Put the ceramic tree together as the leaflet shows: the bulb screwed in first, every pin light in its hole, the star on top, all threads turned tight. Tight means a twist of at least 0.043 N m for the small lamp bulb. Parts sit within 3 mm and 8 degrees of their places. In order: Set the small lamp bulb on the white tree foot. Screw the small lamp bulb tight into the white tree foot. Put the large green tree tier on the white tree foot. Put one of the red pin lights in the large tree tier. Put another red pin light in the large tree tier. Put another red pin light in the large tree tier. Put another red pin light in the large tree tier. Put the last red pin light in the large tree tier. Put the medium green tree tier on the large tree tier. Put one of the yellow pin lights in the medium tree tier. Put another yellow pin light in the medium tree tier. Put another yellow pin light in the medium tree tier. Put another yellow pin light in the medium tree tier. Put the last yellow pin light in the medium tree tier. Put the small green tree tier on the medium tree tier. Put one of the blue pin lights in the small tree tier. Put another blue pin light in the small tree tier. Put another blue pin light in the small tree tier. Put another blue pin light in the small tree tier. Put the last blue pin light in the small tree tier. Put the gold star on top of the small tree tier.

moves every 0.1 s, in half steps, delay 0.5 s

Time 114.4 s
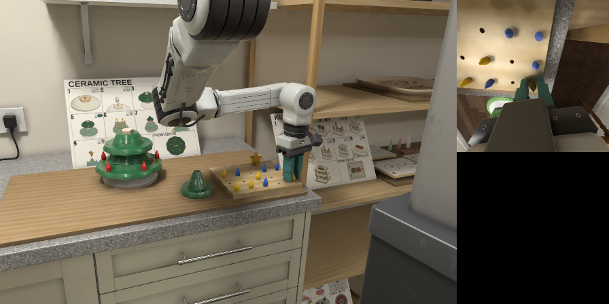C520 R543607490500600500580500561022e464547464

R499498498500500500497
hold
R500500500500500500497
hold
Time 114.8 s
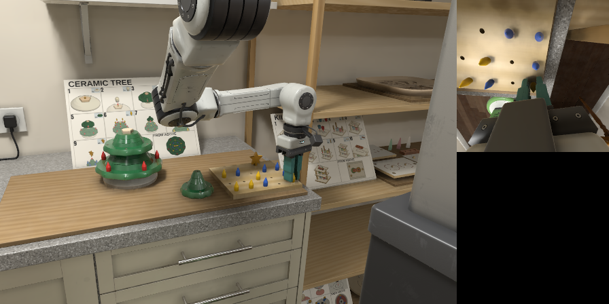C520 R543607490500600500580500561016e464547464

hold
R502502499
hold
hold
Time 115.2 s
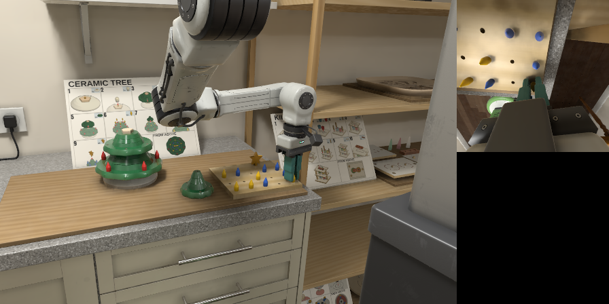C520 R542606490500600500580500561012e464547464

R500502500
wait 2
R500486500
R496470499e492484509
R478466503
R454472508
R430472511500498500500
R412468514
R401468518500496500500e422476469
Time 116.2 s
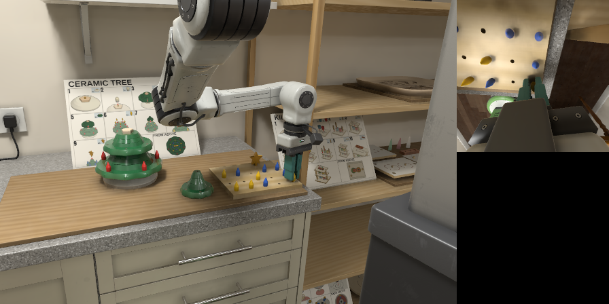C520 R543606490500600499580500561012e464547465

R399468520e424472469
R398468523e429472465
R400468522500498500500e435472463
R398468523501496502500
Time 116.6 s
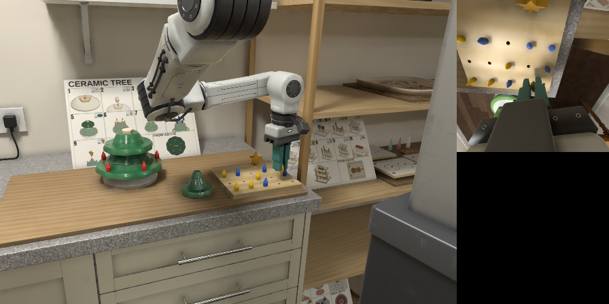C520 R531598492500600500579500561012e456544463

R400470522
R398470523500498500500
R398470523500498500500
R398470523500496500500e454468464
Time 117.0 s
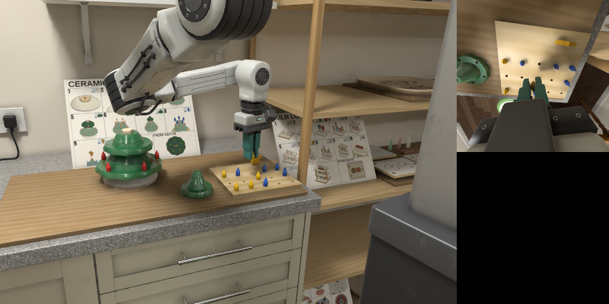C520 R510592496501600500578500562012e440539456

R400472522
R396472523499496502500
R396474521
R397476519500498500500
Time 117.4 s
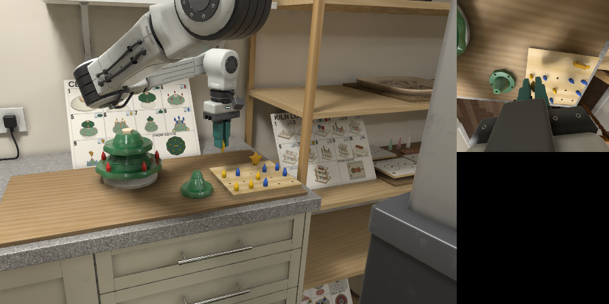C520 R489585501501600500577499564012e428533448

R396478517500498500500e472472469
R395482513e475472472
R395484511500496500500e477474472
R394488507
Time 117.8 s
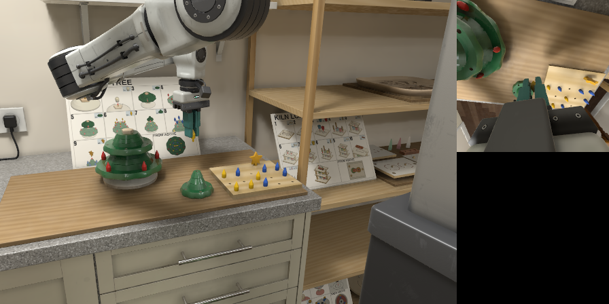C520 R470580505500600500576500566012e419527440

R395490505
R398496500501498502500
R407500495
R429504492501498502500
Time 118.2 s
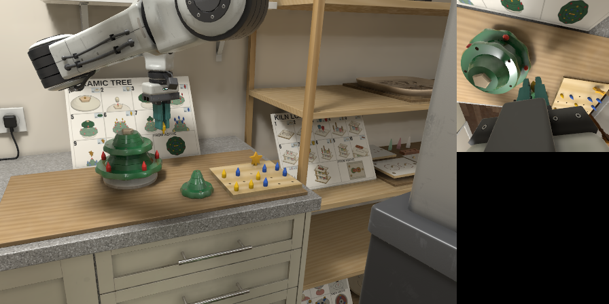C520 R445575509500600499575500567012e413522434

R455508495
R478510496500498500500
R493508498
R500504500
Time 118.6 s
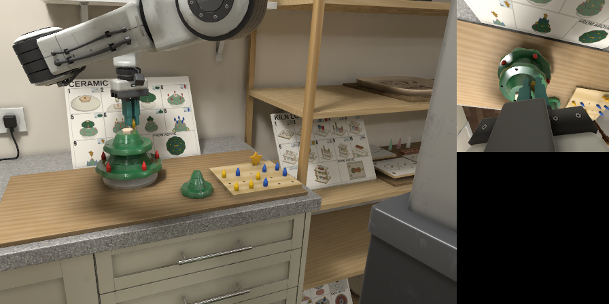C520 R423574510500600500573500568012e410518429

hold
hold
hold
R500510500e500498500
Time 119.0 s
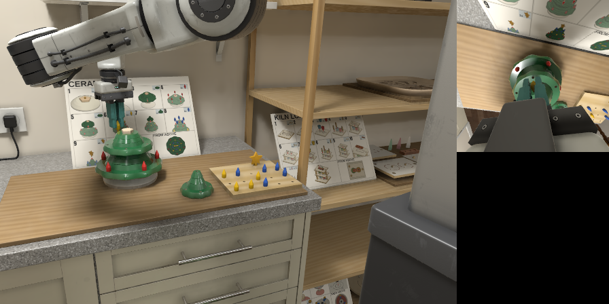C520 R414575508500600500572500569012e408519426

R498520501
R498522501
R500520500
R500518500
R502516499
